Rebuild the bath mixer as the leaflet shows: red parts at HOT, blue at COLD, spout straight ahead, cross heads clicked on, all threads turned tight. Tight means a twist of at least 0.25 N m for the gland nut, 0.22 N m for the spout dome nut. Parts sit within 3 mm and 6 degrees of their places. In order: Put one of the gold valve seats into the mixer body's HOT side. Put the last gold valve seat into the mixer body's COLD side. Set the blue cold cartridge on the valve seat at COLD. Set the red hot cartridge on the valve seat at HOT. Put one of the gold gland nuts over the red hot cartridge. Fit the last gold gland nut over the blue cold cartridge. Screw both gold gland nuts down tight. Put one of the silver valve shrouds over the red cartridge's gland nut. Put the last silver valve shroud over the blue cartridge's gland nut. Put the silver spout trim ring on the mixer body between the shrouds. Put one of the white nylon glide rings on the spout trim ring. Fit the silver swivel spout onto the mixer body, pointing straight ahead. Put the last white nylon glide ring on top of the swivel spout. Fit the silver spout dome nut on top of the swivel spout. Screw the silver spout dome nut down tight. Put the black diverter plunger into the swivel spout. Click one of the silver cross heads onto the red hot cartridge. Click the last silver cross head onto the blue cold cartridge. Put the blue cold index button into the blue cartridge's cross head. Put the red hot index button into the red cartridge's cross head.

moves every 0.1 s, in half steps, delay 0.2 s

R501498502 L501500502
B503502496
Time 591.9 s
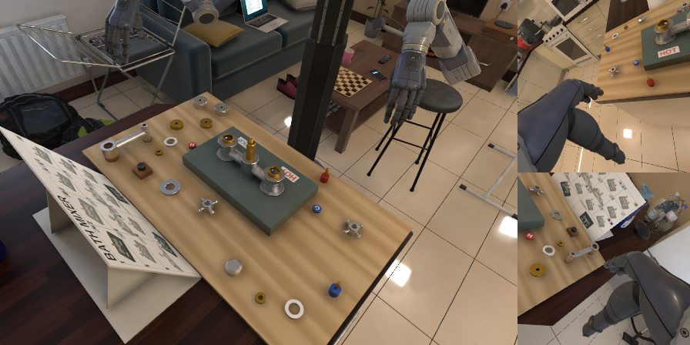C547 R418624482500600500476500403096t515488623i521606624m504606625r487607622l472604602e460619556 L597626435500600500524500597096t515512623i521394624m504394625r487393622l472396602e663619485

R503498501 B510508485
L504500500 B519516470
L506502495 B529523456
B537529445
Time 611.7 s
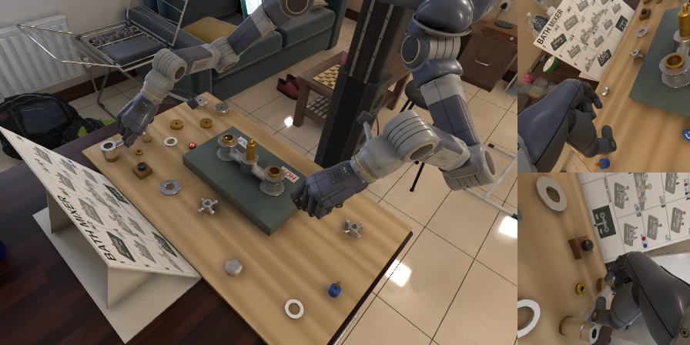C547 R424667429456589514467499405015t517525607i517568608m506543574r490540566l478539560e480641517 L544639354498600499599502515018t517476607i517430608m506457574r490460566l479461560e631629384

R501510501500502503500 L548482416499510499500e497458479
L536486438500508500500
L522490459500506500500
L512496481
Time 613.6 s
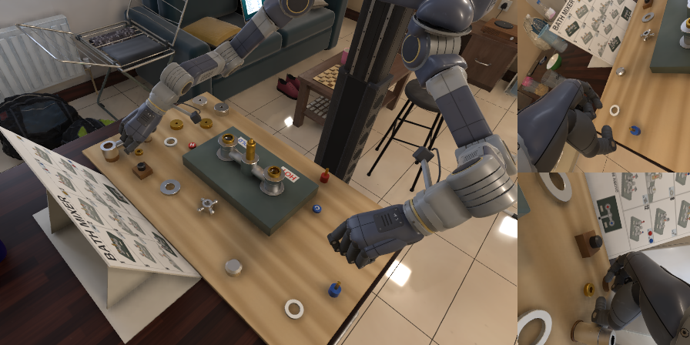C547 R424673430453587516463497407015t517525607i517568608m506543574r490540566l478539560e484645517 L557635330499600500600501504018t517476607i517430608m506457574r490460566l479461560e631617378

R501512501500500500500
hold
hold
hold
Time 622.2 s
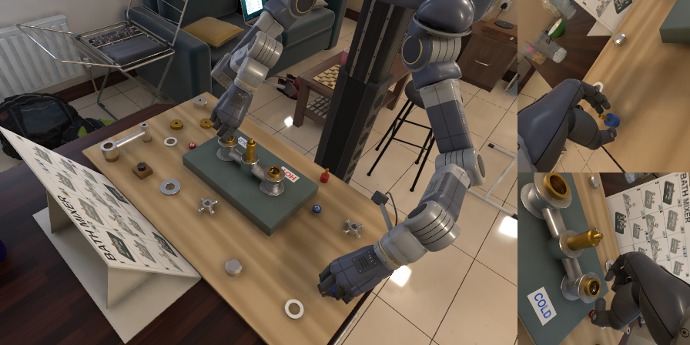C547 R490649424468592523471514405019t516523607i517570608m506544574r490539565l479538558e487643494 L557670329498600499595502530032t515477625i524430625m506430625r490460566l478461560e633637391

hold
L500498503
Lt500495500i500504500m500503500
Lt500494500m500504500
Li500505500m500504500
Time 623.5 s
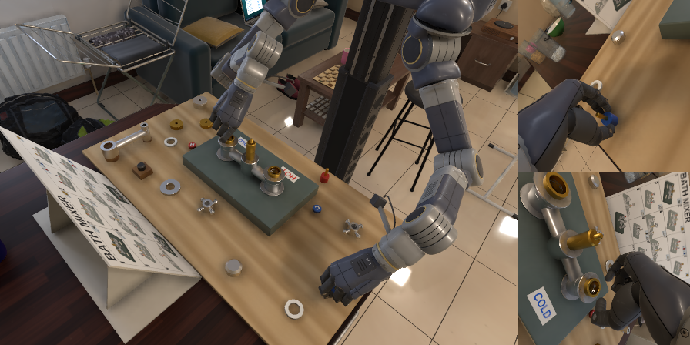C547 R490649424468592524471514405018t516524606i517570608m506544574r490540566l479539560e487643494 L557671329498600499595502530019t515470625i524436625m506436625r490460566l478461560e633638392

R491486511 L500478503t501490497i499507498m499505498r500500497e505486490
R479476522499498496500 L500456503r500500497l501500498
R457476544495492488500 L500428506t501489497r500500497l500500498
R434478564491486484500 L494410514
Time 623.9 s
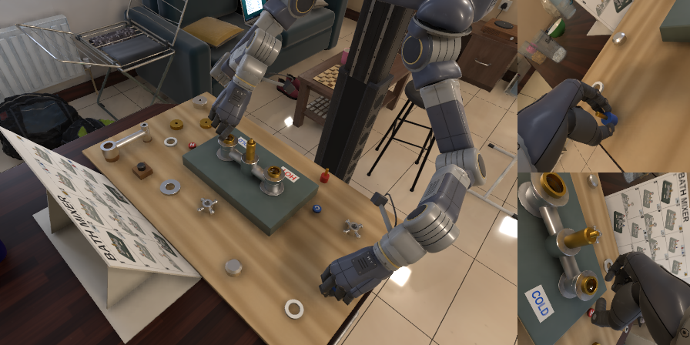C547 R489647425468592523471514405018t516524606i517570608m506544574r490540566l479539560e487643494 L557668329498600499595502530017t515469624i524437626m506437625r490460562l479460556e634636391

R419478578491484481500 L472414544r500500497l500500498
R413480583491484481500 L451430574l500499498e492484485
R413480583490484482500 L437452589t501488497i499507498r500499498l500499498e488492489
R412480582490486482500 L436464593r500499498l500499498
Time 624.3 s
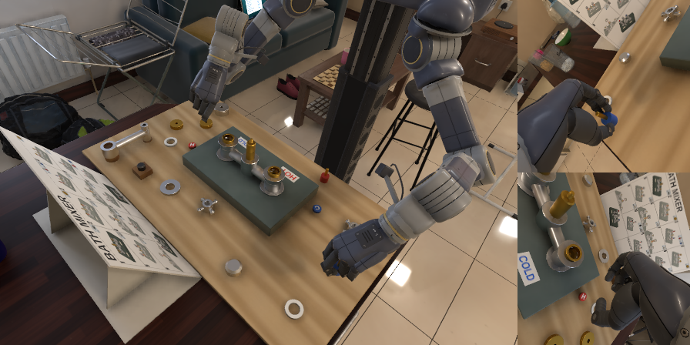C547 R474642439478596515482511402018t516524606i517570608m506544574r490540566l479539560e486645507 L553651335498600499595502530017t515469624i524437626m506437625r490460559l479460554e634631387

R414480580491486481500e477478567 L435470596
R416482581492484483500e464458586 L434470597
R421482576492486485500e466450585 L434470597r499499499l500499499
R430484568492488485500e476456560 L434470597
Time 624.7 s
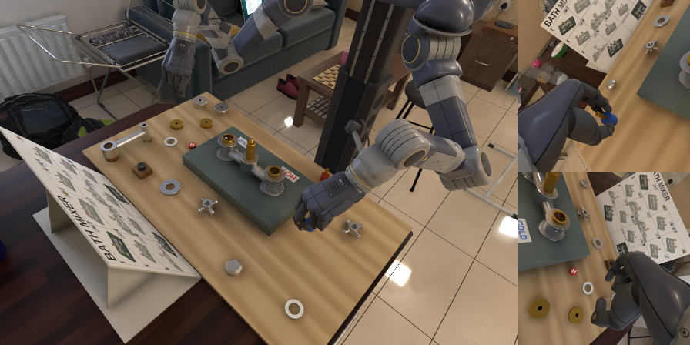C547 R456638456490599506495505400018t516524606i517570608m506544574r490540566l479539560e484644521 L539643355498600499595502530017t515468624i524437626m506437625r490459557l478459552e630631385

R449488551495490488500e481466539 L435470596
R469490531496494493500e486472529 L436470593
R486494515e492482518 L436472593
L437472594
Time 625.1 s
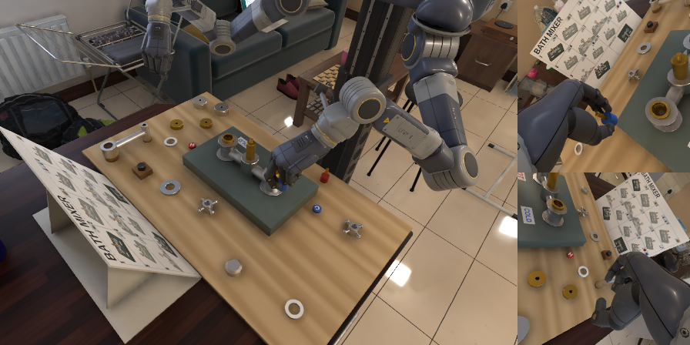C547 R442635470499600500504500400018t516524606i517570608m506544574r490540566l479539560e478635536 L525637377498600499595502530017t515468624i524437626m506437625r490458556l478458551e619628381

R503500500500500500500 L437470594
L435470596e404462498
L435470596
L437472594
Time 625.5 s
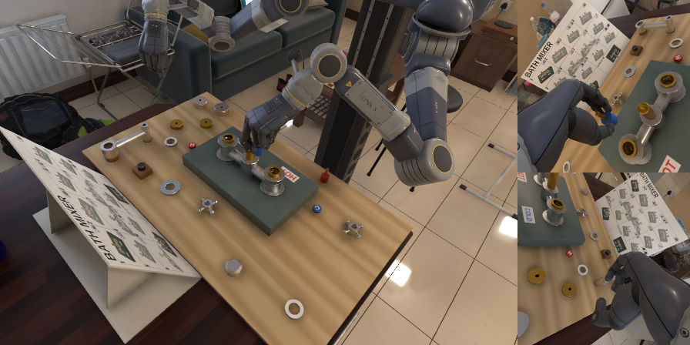C547 R441635471500600499504499400018t516524606i517570608m506544574r490540566l479539560e478633538 L510631398498600499595502530017t515468624i524437626m506437625r490458556l478458551e600622378

L437484594
L442502588e417478534
L463540558
L486570523500500503500
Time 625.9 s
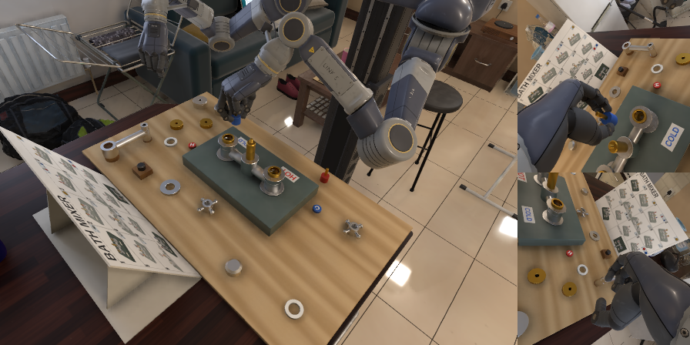C547 R441635471500600500504500400018t516524606i517570608m506544574r490540566l479539560e478633538 L496627419499600499595502530017t515468624i524437626m506437625r490458556l478458551e578614383

L500570506
L506548500
L506524500
L503506500
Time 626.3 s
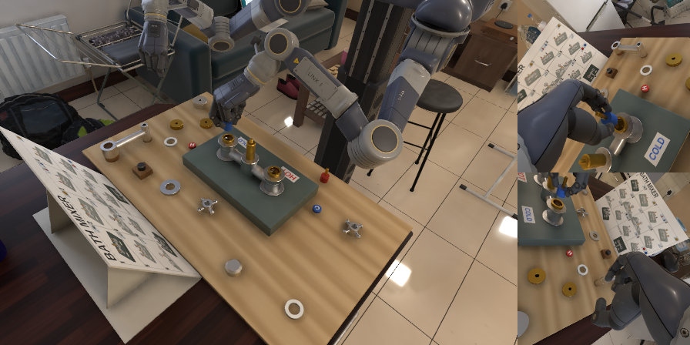C547 R441635470500600500504500400018t516524606i517570608m506544574r490540566l479539560e477633538 L492640424498600499595502530017t515468624i524437626m506437625r490458556l478458551e574619387

hold
hold
hold
hold
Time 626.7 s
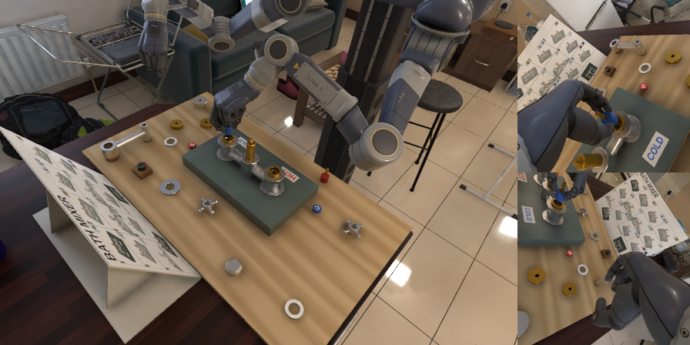C547 R441635471500600499504499400018t516524606i517570608m506544574r490540566l479539560e478633538 L492642424498600499595503530017t515468624i524437626m506437625r490458556l478458551e576621387

R504496499 L504498499
R507496499 L506498497
hold
hold
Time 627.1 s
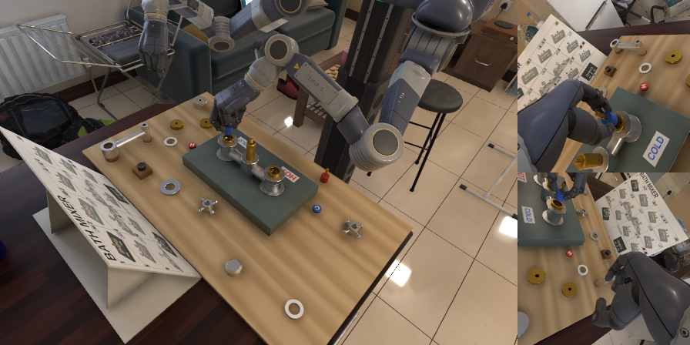C547 R441635470500600500504500400018t516524606i517570608m506544574r490540566l479539560e477633538 L492641424498600499595503530017t515468624i524437626m506437625r490458556l478458551e576621387

hold
L506504500503500503500
L506508500505500506500
L504512499
L504514499e509504498
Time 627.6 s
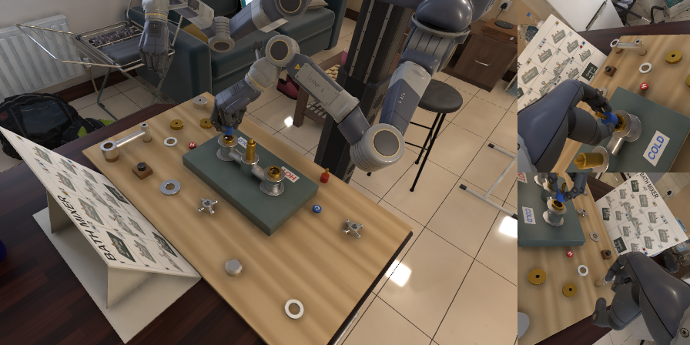C547 R442635470500600499504499400018t516524606i517570608m506544574r490540566l479539560e478633538 L492642424497600500595503530017t515468624i524437626m506437625r490458556l478458551e577622387

L503516500
L501516501t500489497i498508498r500499500
L503516500
L503514500
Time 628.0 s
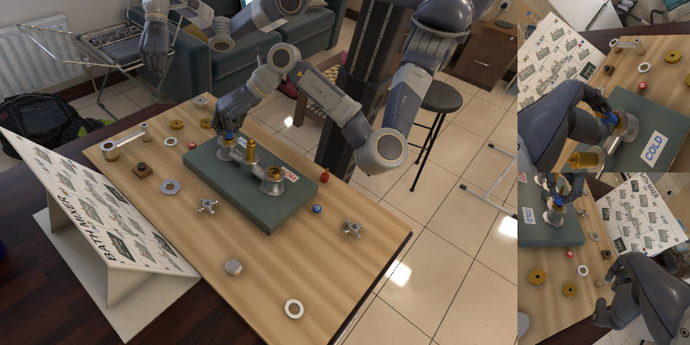C547 R442635470500600500504499400018t516524606i517570608m506544574r490540566l479539560e478633538 L492645424495600501595504530017t515468624i524437626m506437625r490458556l478458551e579624387

hold
hold
hold
Lt501494499i500504499m500502499
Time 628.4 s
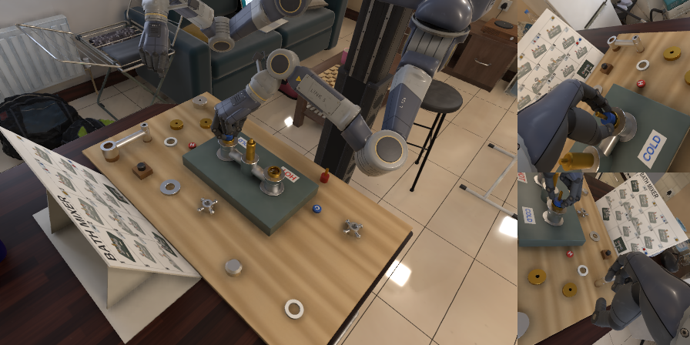C547 R442635470500600499504499400018t516524606i517570608m506544574r490540566l479539560e478633538 L492648424495600501595504530017t514469624i523437626m506437625r490457556l478458551e580625387

Lt500501500i500501500m500501500
Lt500501500i500498500m500498500
Lt500502500i499497500m500497500
Lt500503500i499496500m500496500
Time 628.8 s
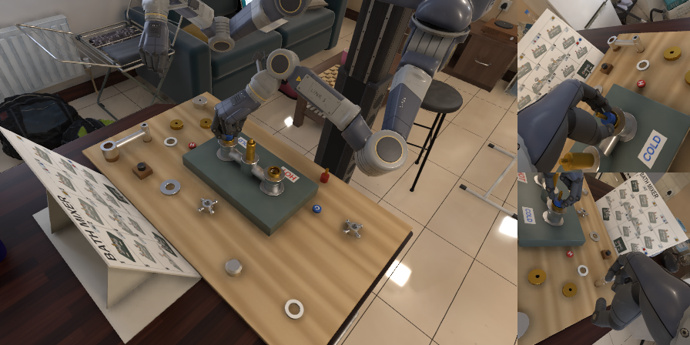C547 R442635470500600499504499400018t516524606i517570608m506544574r490540566l479539560e478633538 L492648424495600501595504530018t514470625i524437626m506437625r490457556l478458551e580625387

Lt500508500i500492500m500492500r500501502l500501501
Li501494499m500495500r500503503l501502505
L503500500r500502506l500501503
Lt501501500r500501504l501501505
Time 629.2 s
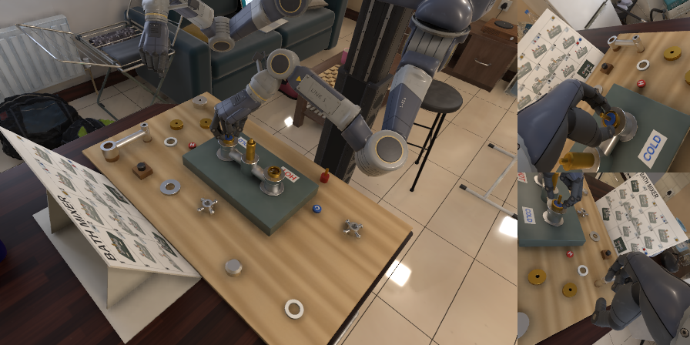C547 R442635470500600500504499400018t516524606i517570608m506544574r490540566l479539560e478633538 L492648424495600501595504530027t514474625i523432626m506432625r490458556l478458551e580625387

Lm501500500l501501504
L504490502r500500502
L504476502r500500502l500501502
L503464500r500500502l500500502
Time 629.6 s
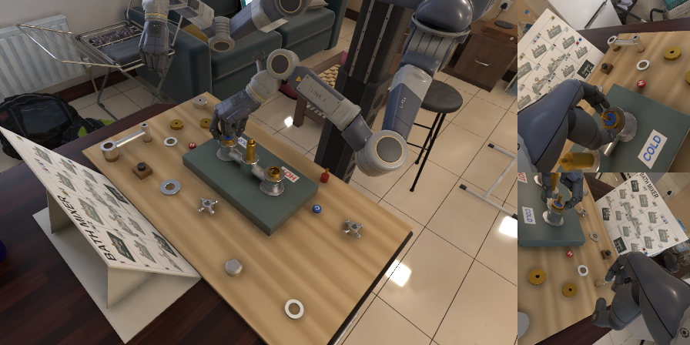C547 R442635470500600499504499400018t516524606i517570608m506544574r490540566l479539560e478633538 L492648424495600501595504530035t515478625i524428625m506429625r490460562l479460557e580625387

L503458500r500500502
L504466502r500500502
Lr500500502
L503496500
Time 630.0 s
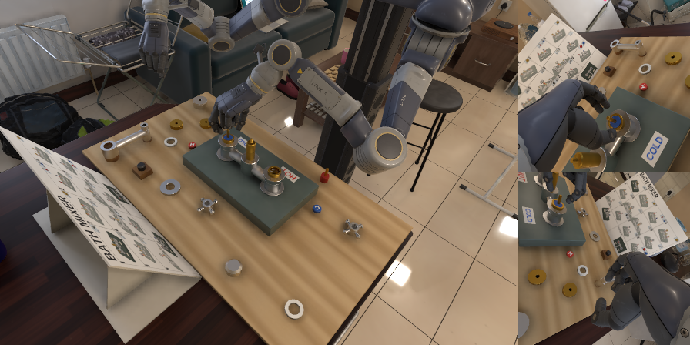C547 R442635470500600500504499400018t516524606i517570608m506544574r490540566l479539560e478633538 L492642424495600501595504530035t515478625i524428625m507429625r490460564l478461559e578622387

hold
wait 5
Lt500493499i500507500m500508500
Li500511500m500511500
Lt500494500m500505500
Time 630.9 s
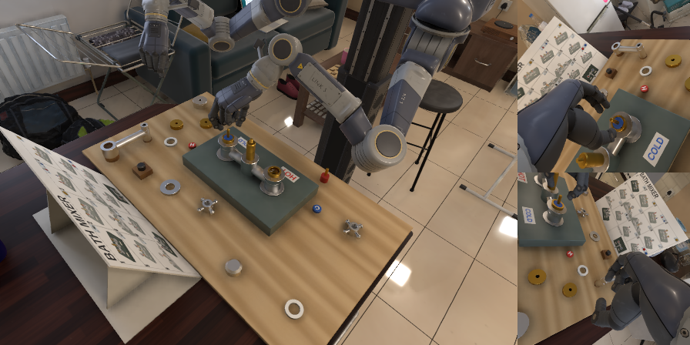C547 R442635470500600499504499400018t516524606i517570608m506544574r490540566l479539560e478633538 L492640424495600501595504530034t515478625i524428625m507429625r490460566l478461560e577621387

Lt500497500i500504500m500504500
Lt500497500i500502500
Lt500496500
Lt501492498i499504499m499503498r500500499l500500499
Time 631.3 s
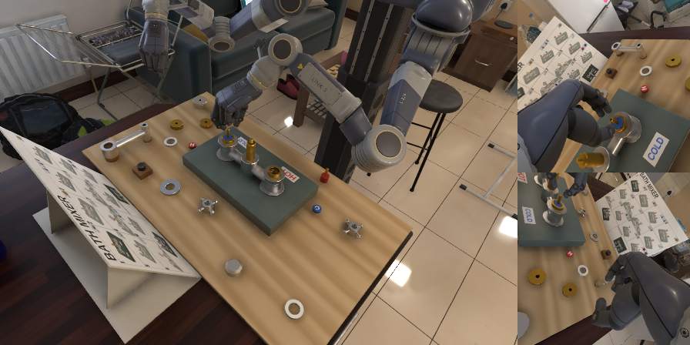C547 R442635470500600500504499400018t516524606i517570608m506544574r490540566l479539560e478633538 L492640424495600501595504530018t515471624i524438625m507437625r490460566l478461560e577621387

Lt500498500i500501500m500501500r500499500l501500500
L501498501t500494498i499503499m500504499r500500499l500500499
Lt499503501i500498501m500498501r500500501l501500500
L503506500t500502501m500499501
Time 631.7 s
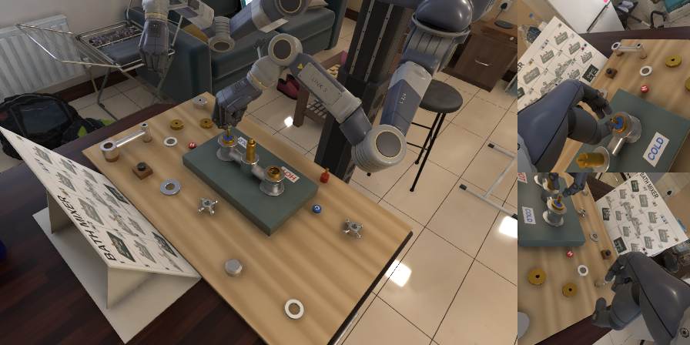C547 R442635470500600499504499400018t516524606i517570608m506544574r490540566l479539560e478633538 L492640424495600501595504530010t516465624i523441625m506440625r490460566l479461560e577621387

L503518500i501498501m500498501
L504526502e510510499
L506528500
L506524500
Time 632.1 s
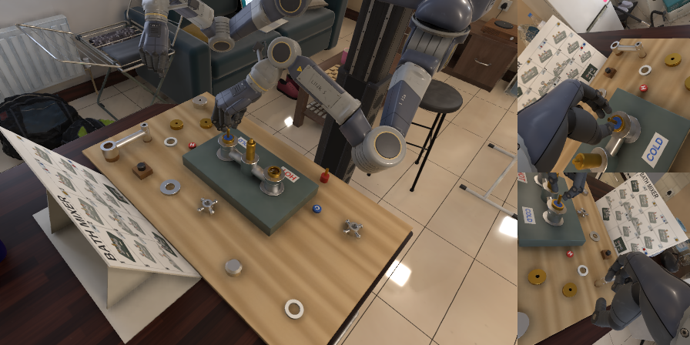C547 R442635470500600499504499400018t516524606i517570608m506544574r490540566l479539560e478633538 L492642424495600501595504530013t515467624i524439626m506439625r490460566l479461559e578622387

L504518502
L501512501
L503510500
L503510500
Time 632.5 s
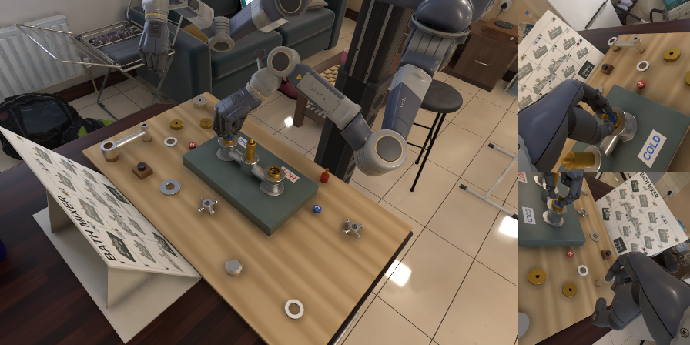C547 R442635470500600500504499400018t516524606i517570608m506544574r490540566l479539560e477633538 L492647424495600501595504530013t515467624i524439626m506439625r490460566l479461559e580625387

L503510500
L506510500
L506508500m500498501
hold
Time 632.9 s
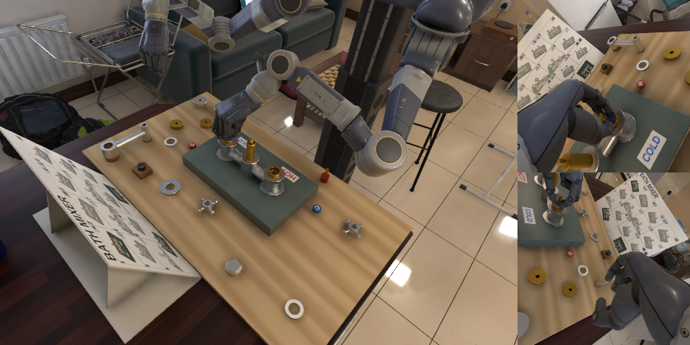C547 R442635470500600499504499400018t516524606i517570608m506544574r490540566l479539560e477633538 L492649424494600501595505530012t515467624i524439626m506440624r490460566l479461559e580626388

Lt499501500
hold
Lm500498502
hold
L503504500t499505500i500495500m500493502
L504488499t500512500i500490500m500485502
L504466499t500513500m500484502
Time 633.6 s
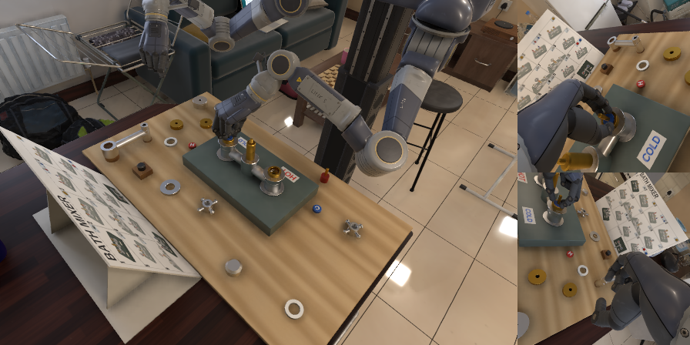C547 R442635470500600499504499400018t516524606i517570608m506544574r490540566l479539560e477633538 L492649424494600501595505530012t515467624i524439626m506440624r490460566l479461559e580626387

R503498500 L503454500t500506500m500492500
L503456503m500501499e486472494
L503472503t500498500m500504499
L503490500
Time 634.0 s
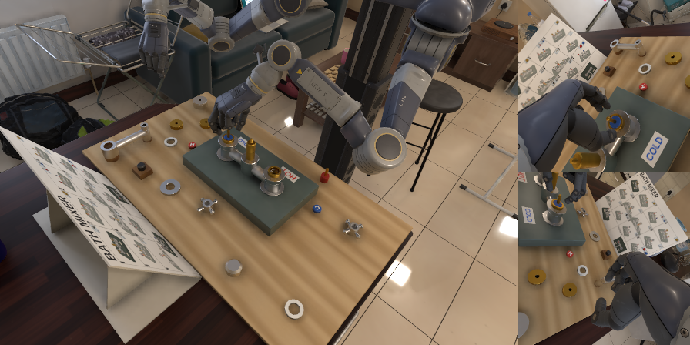C547 R441635470500600500504500400018t516524606i517570608m506544574r490540566l479539560e477633538 L492642424495600501595504530036t515479624i524430626m506426626r490460566l479461559e578623387

hold
hold
hold
Rt501498504i500504506m500500504
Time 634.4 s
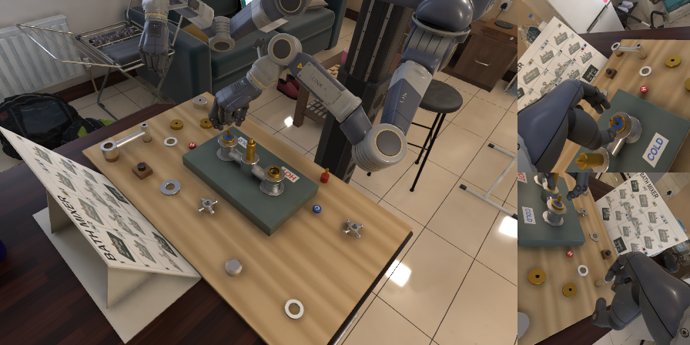C547 R442635470500600499504499400018t516524606i517570608m506544574r490540566l479539560e478633538 L492640424495600501595504530033t515477624i524429626m506429625r490460566l479461559e577621386

Rt501489514i501515515m499505523
Rt502476518i504527517m499528544
Rt498469512i506529509m500551544
Rt498476503i505516502m501555526
Rt498488499i504507499m501537507
